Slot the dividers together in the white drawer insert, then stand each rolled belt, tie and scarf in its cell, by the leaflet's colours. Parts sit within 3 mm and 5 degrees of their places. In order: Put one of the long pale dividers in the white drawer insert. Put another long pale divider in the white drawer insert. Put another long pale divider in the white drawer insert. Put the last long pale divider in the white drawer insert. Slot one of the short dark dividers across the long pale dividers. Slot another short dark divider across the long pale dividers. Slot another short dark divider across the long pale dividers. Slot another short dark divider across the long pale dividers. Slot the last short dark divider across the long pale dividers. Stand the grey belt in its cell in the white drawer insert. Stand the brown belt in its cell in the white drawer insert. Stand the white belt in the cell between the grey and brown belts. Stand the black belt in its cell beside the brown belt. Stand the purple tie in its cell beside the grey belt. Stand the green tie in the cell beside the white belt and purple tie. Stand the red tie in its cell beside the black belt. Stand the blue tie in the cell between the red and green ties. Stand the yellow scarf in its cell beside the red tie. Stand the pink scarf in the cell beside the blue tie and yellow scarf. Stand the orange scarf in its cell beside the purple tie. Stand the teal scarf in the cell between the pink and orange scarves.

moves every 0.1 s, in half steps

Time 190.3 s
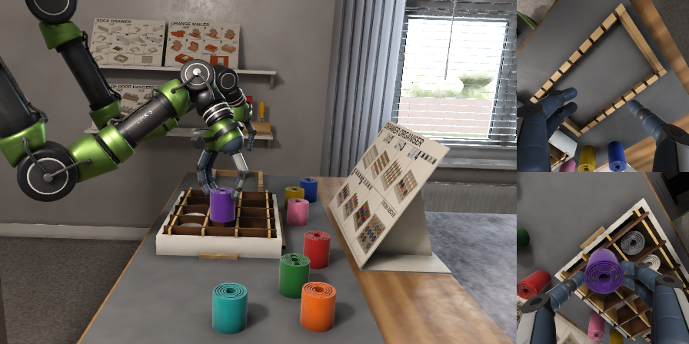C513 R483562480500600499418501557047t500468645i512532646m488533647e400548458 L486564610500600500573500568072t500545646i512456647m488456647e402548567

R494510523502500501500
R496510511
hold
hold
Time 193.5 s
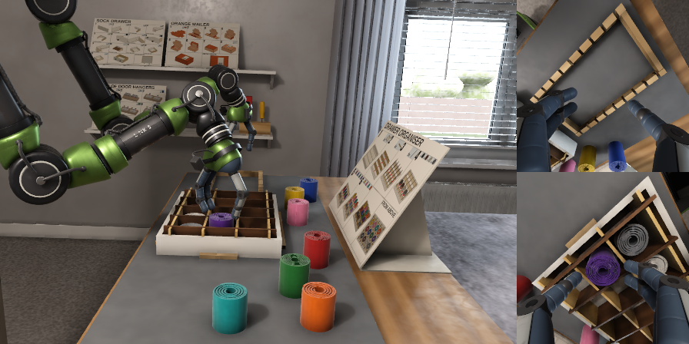C513 R482574485499600501418499557059t500461645i512538646m488538647e397550457 L486564610500600500573500568072t500545646i512456647m488456647e402548567

hold
hold
R492484499499498502500t500496500i500504500m500504500
R480472502501496504500t500487500i500513500m500512500
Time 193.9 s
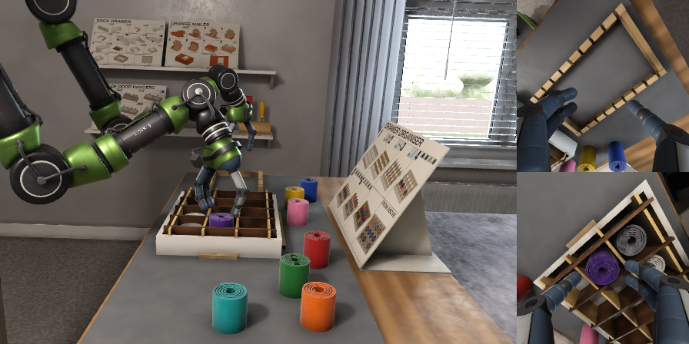C513 R481573485499600501418498557061t500460645i512538647m488539647e397550457 L486564610500600500573500568072t500545646i512456647m488456647e402548567

R453468507503488510500t500480500i500520500m500520500
R420478510505480515500t500475500i500524500m500521500
R393490515508472520500t500476500i500521500m500525499
R380498517511468523500
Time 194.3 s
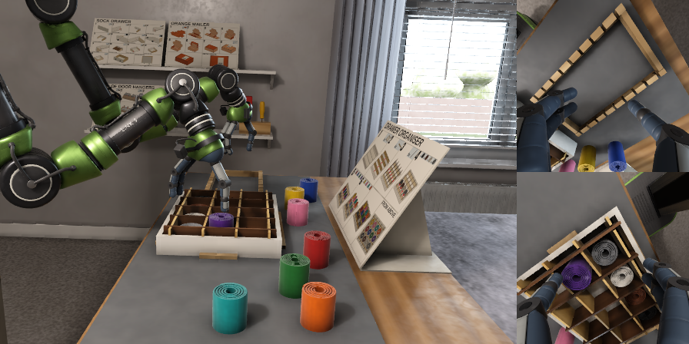C513 R467569488489599504412489546121t500429646i512567647m488568647e392551456 L486564610500600500573500568072t500545646i512456647m488456647e402548567

R386508517511468523500t500492500i500509500
R398518513512472521500i500505500m500503500
R427528508509480516500
R452532504507488511500
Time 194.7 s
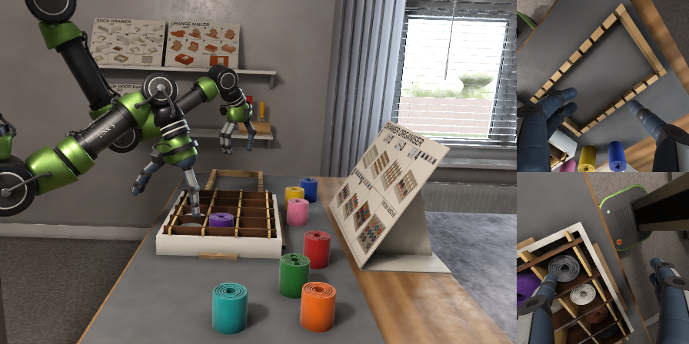C513 R450572490477597507408476530126t500425646i512574647m488574646e383554451 L486564610500600500573500568072t500545646i512456647m488456647e402548567

R476526502
R489520500501498503500
R496516501
R498516499
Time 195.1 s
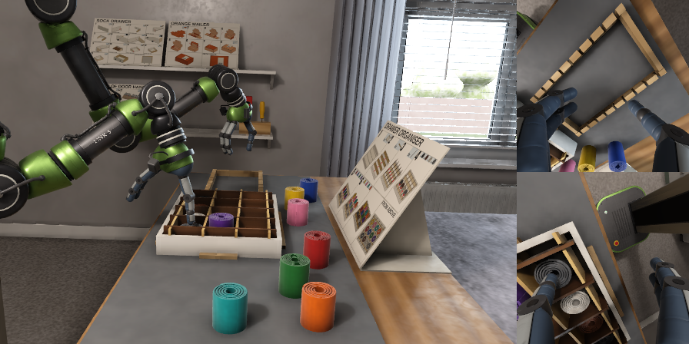C513 R448576491475597507408474528126t500425646i512574647m488574646e380555449 L486564610500600500573500568072t500545646i512456647m488456647e402548567

R496512499
R494508498
R492504499
R492502499
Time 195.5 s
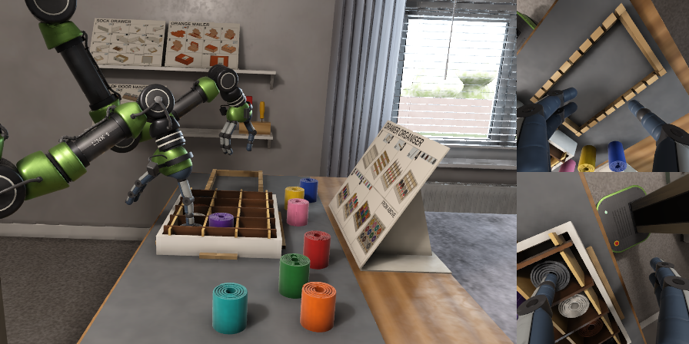C513 R447577491476597507408475528126t500424645i512574647m488574646e379555449 L486564610500600500573500568072t500545646i512456647m488456647e402548567

Rt500501500
hold
hold
R498494499t500502501
R501492498t500503501
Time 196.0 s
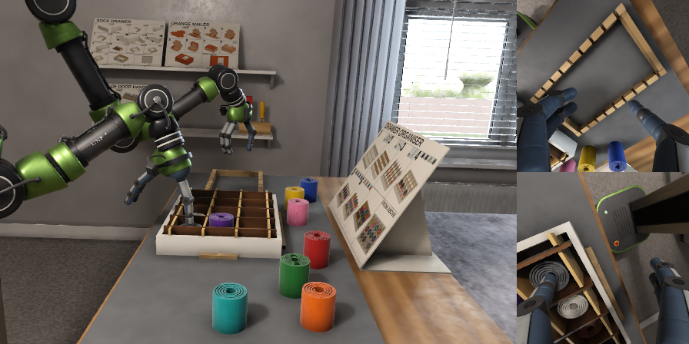C513 R447577491476597507407475528126t500424645i512574647m488574646e378555449 L486564610500600500573500568072t500545646i512456647m488456647e402548567

R503496497
R503502497t500501500
R501506498t500499500
R496504499
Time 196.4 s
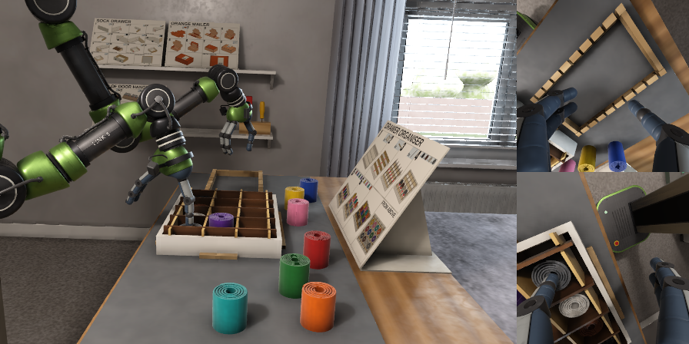C513 R448577491476597508408474528126t500426646i512574647m488574646e379555449 L486564610500600500573500568072t500545646i512456647m488456647e402548567

R494502500
R492502499t500499499
hold
hold
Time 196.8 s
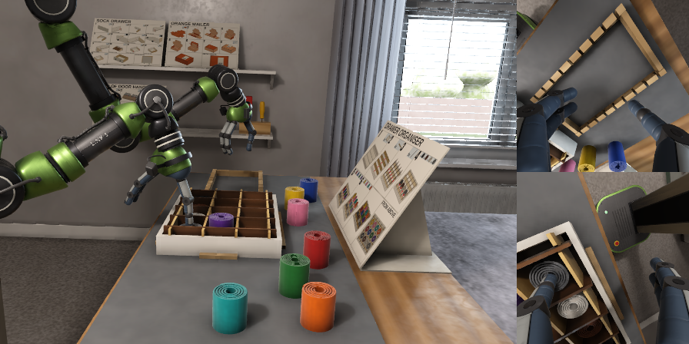C513 R447578491476597507407475528126t500424645i512574647m488574646e378555449 L486564610500600500573500568072t500545646i512456647m488456647e402548567

hold
R498482499t500506501i500496500m500495500
R502468494t500514501i500488500m500488500
R525462477499504497500t500513501m500488500
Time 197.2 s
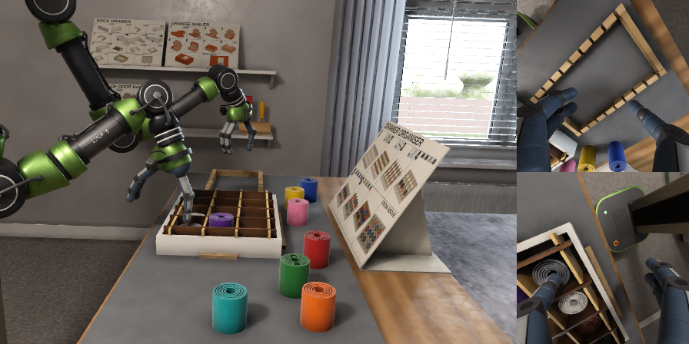C513 R447574490476597508408475528114t500434646i512565647m488565647e379555449 L486564610500600500573500568072t500545646i512456647m488456647e402548567

R553472457497508497500t500511500i500490499m500489500
R577484438494512494500t500511500i500490500m500489500
R592492426494514492500t500510500i500489500m500489500
R598496420493516489500t500511500i500489500m500489500
